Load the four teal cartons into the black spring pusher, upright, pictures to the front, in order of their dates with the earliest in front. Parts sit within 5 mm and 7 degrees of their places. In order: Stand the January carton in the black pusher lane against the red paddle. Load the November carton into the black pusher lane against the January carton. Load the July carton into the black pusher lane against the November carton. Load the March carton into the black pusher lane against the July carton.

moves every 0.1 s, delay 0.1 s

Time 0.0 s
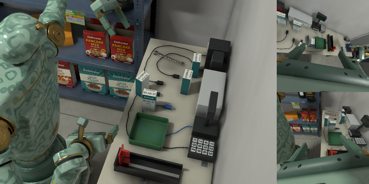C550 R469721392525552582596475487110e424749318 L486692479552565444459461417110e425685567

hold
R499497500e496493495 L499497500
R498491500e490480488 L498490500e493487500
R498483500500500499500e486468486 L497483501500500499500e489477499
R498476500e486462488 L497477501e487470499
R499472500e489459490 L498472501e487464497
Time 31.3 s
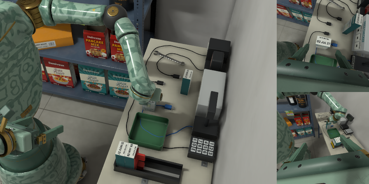C550 R434694378549552570587475458110e353705318 L512757452514583554597500475088e481684486

L505538516500501500483
L503528511
L501517508
L500508505
hold
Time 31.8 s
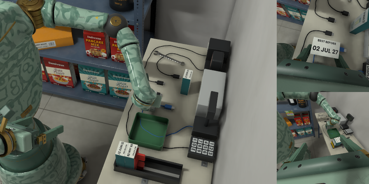C550 R434694378549552570587475458110e353705318 L513773459514583554597500474071e481692488

hold
L500499500500500500481
hold
hold
hold
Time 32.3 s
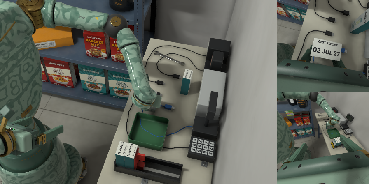C550 R434694378549552570587475458110e353705318 L514773459514583554597500474055e481692488

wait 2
L499482500500503500500
L500464500500508500500
L500453499500514500500
L499449499500519500500
L496449495500522500500
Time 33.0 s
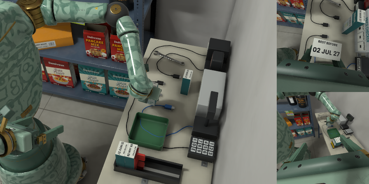C550 R434694378548552570587475458110e353705318 L514757458523583551591500459055e482683493

L493452490500522500500
L486460479501522500500
L479471468501522500500
L475484461501522500500
L473494457500522500500
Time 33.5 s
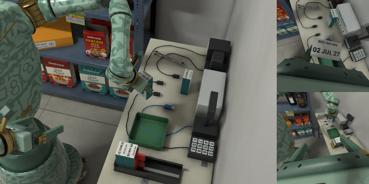C550 R434694378548552570587475458110e353705318 L507736447543583537565500424055e481666497

L472499456500522500500
L471500456500523500500
L471499455500523500500
L471499455500523500500
L471500456500523500500
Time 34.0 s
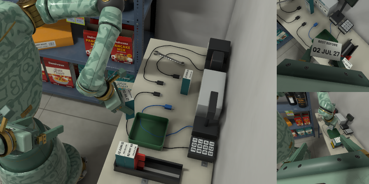C550 R434694378548552570587475458110e353705318 L489735420555583513522500403055e478664478

L473500458500522500500
L475500461499520500500
L476501464499518500500
L480508469500517500500
L486517475500516500500
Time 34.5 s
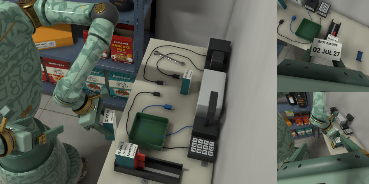C550 R434694378549552570587475458110e353705318 L475737399556583492485501401055e474666465

L493525484500512500500
L499529493500507500500
L501529498
L502526500499501500500
L501516501
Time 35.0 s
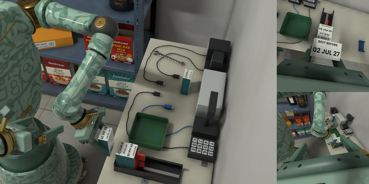C550 R434694378549552570587475458110e353705318 L473750394554583485473501404055e474674462

L501506501
hold
hold
hold
L507503501494500502500
L514507501489500503500
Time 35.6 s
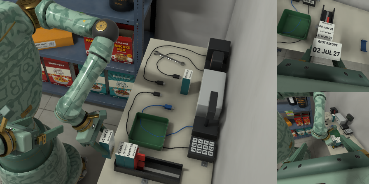C550 R434694378549552570587475458110e353705318 L474754394554583483472499404055e475679464

L517506500492500502500
L517503497496500501500
L517501495
L518501495
L517500496
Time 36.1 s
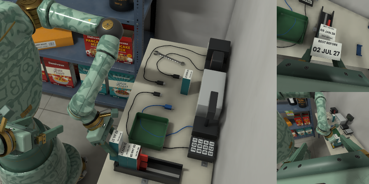C550 R434694378549552570587475458110e353705318 L483756392551582475473488405055e478683470

L514500497
L509500498
hold
hold
hold
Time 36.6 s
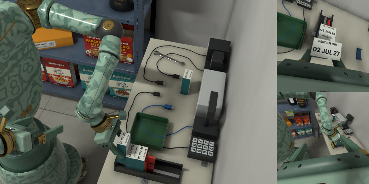C550 R434694378549552570587475458110e353705318 L488756391551582475473488405055e478684470

L501506500499500499500e499501497
L502512500499499498500
L502514500
L501512501500500499500
L501508503
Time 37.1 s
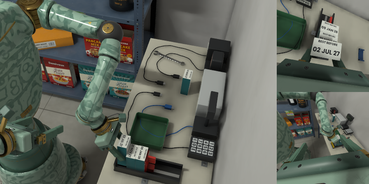C550 R434694378549552570587475458110e353705318 L488762391552581474473487405055e477687469

L501504504
L500505503502500499500
L499508500504500499500
L498511498507500498500
L497512497508500498500
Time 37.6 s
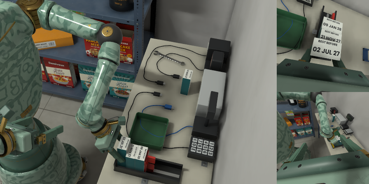C550 R434694378549552570587475458110e353705318 L488766391554581479472493404055e476688466

L498512498506500498500
L499510499503500499500
L500506500
L500502500
hold
